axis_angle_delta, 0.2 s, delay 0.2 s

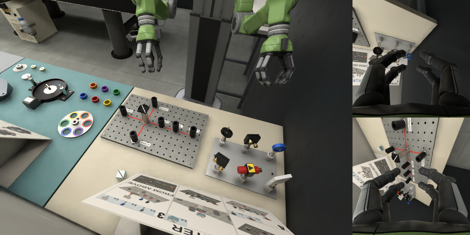R 577 -44 176, 52 33 -79, -83 -2 -56, 38, tips 18 -30 146, 18 24 146, -18 24 146, -18 -24 146. L 476 390 191, 58 28 -77, -44 90 0, 29, tips 18 25 146, 18 -20 146, -18 -20 146, -18 20 146. Base. Camera 1046 272 586, -56 -25 -79, -42 91 1

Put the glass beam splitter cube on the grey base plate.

right position: 0.9 0.5 0.9; rotation: -0.57 -0.40 0.72 49.5; gripper: 4.1; thumb: 0.0 0.2 0.1; index: 0.0 0.5 0.1; middle: 0.0 0.5 0.1; ring: 0.0 -0.4 0.1
left position: 0.0 0.0 0.0; rotation: -0.40 0.92 0.01 0.1; gripper: 2.7; thumb: 0.0 -0.3 0.0; index: 0.0 -0.2 0.1; middle: 0.0 -0.2 0.1; ring: 0.0 0.2 0.1
